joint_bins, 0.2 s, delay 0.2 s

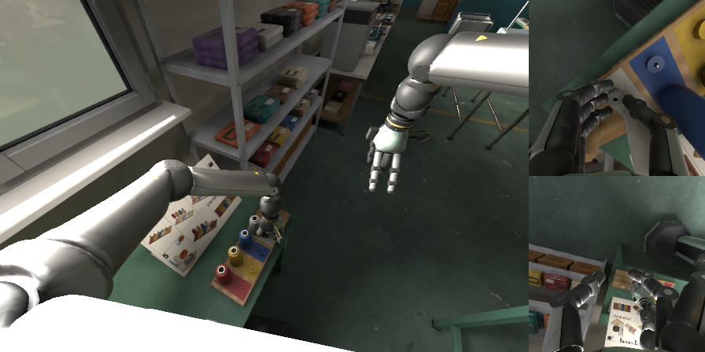R joints 120 32 -123 86 -74 24 -40, 607 -249 1221, 3 0 -100, -100 0 -3, 34, tips 0 -27 145, 23 103 129, 0 25 147, -23 102 130. L joints 67 12 -105 73 -64 -16 89, 497 49 862, 0 0 -100, -49 87 0, 19, tips 0 17 144, 23 -13 145, 0 -20 147, -23 -12 145. Torso joints 925. Base. Camera 134 12 1649, 65 11 -75, 16 -99 0

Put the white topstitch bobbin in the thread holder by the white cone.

128 128 128 128 128 128 128 68 128 128 128 128 128 128 128 128 128 128 128 128 127 128 128 127 129 128 127 9 128 128 128 128 128 128 128 128 128 128 128 128 128 128 128 128
